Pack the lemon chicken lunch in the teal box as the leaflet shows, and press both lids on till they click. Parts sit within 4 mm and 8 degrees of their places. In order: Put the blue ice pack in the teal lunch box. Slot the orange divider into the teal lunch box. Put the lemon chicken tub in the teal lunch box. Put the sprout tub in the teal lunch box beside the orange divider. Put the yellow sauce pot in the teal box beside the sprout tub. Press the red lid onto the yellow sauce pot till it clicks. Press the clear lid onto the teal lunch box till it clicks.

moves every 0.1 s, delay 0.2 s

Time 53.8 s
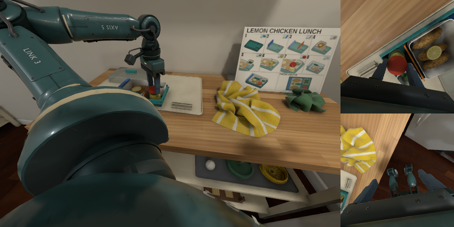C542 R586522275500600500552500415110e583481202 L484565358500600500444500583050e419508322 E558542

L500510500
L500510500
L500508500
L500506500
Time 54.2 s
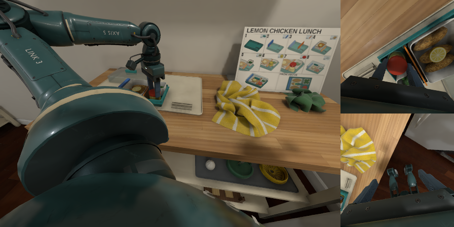C542 R586522276500600500552500415110e583481202 L484569358500600500444500583050e419508322 E558542

L500507500
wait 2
L500503500
L500501500500500500510
L500500500500500500507
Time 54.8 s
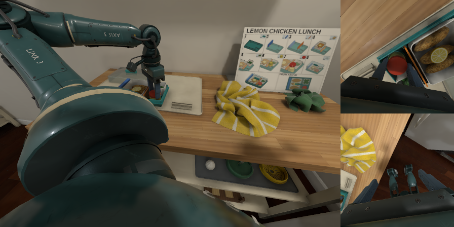C542 R586522276500600500552500415110e583482202 L484570358500600500444500583050e419508322 E558542

hold
hold
L500498500
L500487500
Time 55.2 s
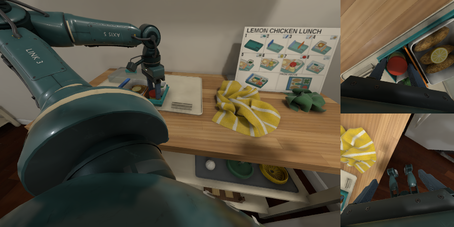C542 R586522275500600500552500415110e583481202 L484570358500600500444500583057e419508322 E558542

L498476503500500500496
L489476516500503500500
L479482531500507500497
L474492539500512500500
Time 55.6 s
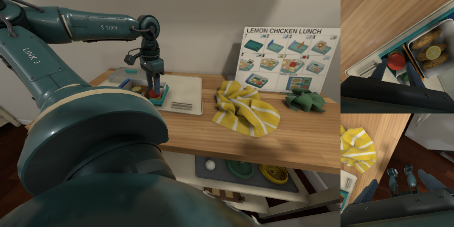C542 R586522276500600500552500415110e583481202 L482562361500600500445500584053e419508321 E558542

L472499541500516500496
L471503542500519501500
L471504542500519501497
L471504542500519501500
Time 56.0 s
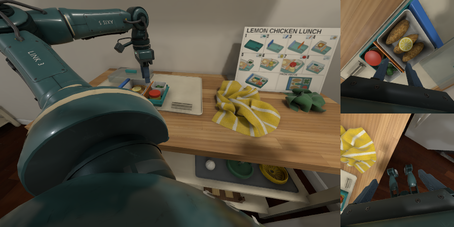C542 R586522275500600500552500415110e583481202 L470560378500600500465500594046e419511324 E558542

L471504542500519500496
L472504542500519500500
L472504542500519501497
L472504543501519501500
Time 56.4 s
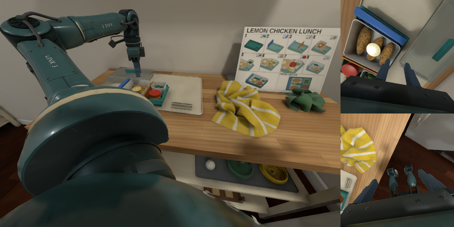C542 R586522275500600500552500415110e583481202 L458561396501600499493501600039e423516331 E558542

L472504541501517501500
L478504531500511501500
L485504520500505500500
L489502515500503500500
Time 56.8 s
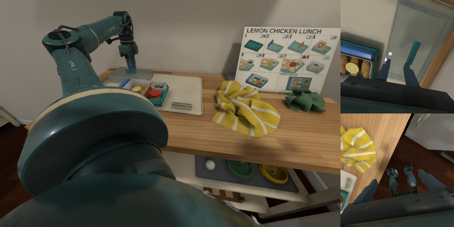C542 R586522275500600500552500415110e583481202 L447562412500600499516501599036e431524341 E558542

L489501513
L490502511
L494501509
L497500505
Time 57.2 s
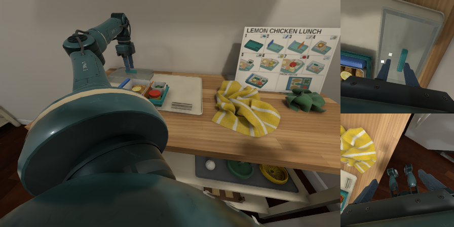C542 R586522275500600500552500415110e583481202 L442563418500600499519501598036e438524346 E558542

hold
hold
hold
hold
L502506502500501500492
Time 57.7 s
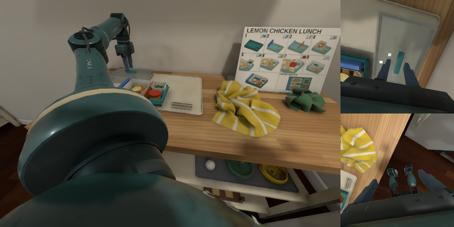C542 R586522275500600500552500415110e583481202 L442563420500600500519500598036e440523346 E558542

L503511504501501500500
L502513503e497511501
L501511501
hold
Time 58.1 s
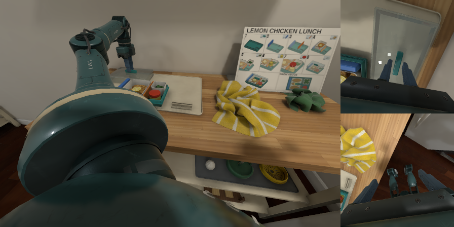C542 R586522275500600500552500415110e583481202 L443566421500600500520500598028e439526347 E558542

hold
L500500500
L500500500500500500479
hold
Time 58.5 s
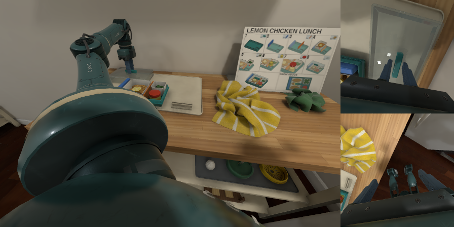C542 R586522275500600500552500415110e583481202 L443568421500600501520499598028e439527347 E558542

hold
hold
L500495500
L499485500
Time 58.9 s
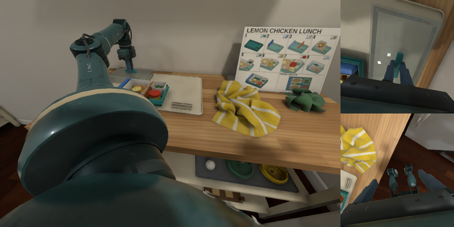C542 R586522275500600500552500415110e583481202 L443568421500600501520499598016e439527347 E558542

L500472499
L502459497
L505462492
L508476487
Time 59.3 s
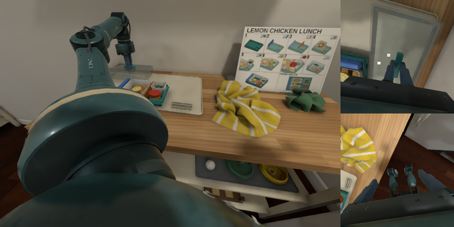C542 R586522275500600500552500415110e583481202 L443557420500600500520500598015e443520347 E558542

L510489484
L511492482e479503489
L511492480e481499488
L513492475e479495483
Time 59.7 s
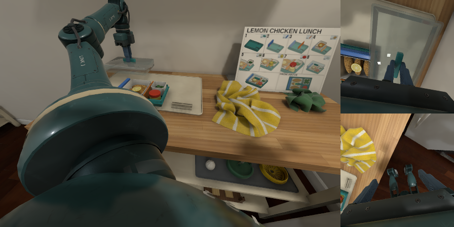C542 R586522275500600500552500415110e583481202 L446550413500600501520499598015e436519343 E558542

L516496469e477489478
L518498464500500500500e477480472
L520499458e480472467
L522499454e483474467
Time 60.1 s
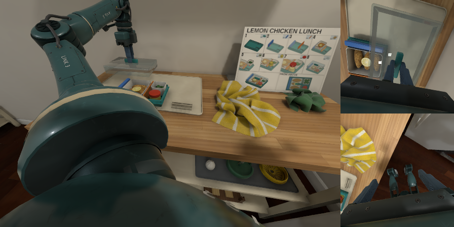C542 R586522275500600500552500415110e583481202 L453549400499600501520499598015e426514333 E558542

L523498452
L523498455
L520501461
L517503468
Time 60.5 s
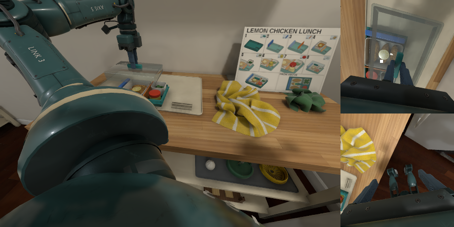C542 R586522275500600500552500415110e583481202 L462549380499600501519500598015e419507321 E558542

L511506479
L507507488
L503506495
L501502499
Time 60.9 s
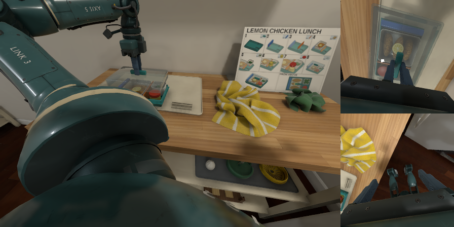C542 R586522275500600500552500415110e583481202 L467552370499600500519500598015e416506316 E558542

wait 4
L500500500
hold
hold
L501503500
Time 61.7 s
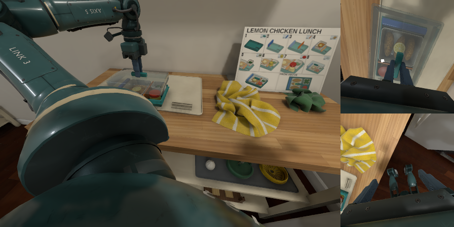C542 R586522275500600500552500415110e583481202 L467553370499600500519500598015e416506316 E558542

L502507501
L502510501
L501511500
L500511500
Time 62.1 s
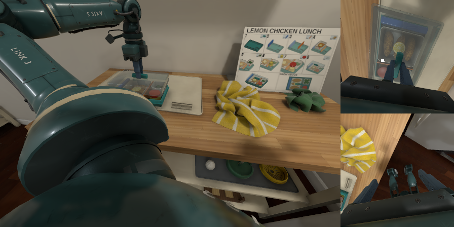C542 R586522275500600500552500415110e583481202 L468556370499600500519500598015e416506317 E558542

L499512500
L500512500
L500512500
L500511499
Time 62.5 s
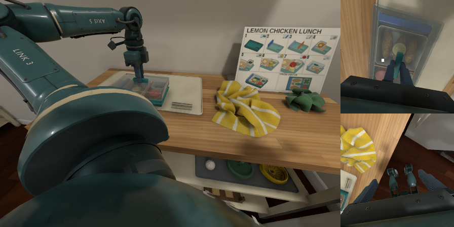C542 R586522275500600500552500415110e583481202 L468561370500600500519500598015e416508317 E558542

L500511499
L500511500
L500513500
L500513500
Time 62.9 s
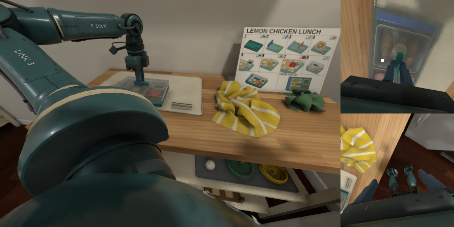C542 R586522276500600500552500415110e583482203 L467564371500600500519500598015e416508318 E558542

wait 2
L501507500
L501503500499500500515
L501502500
hold
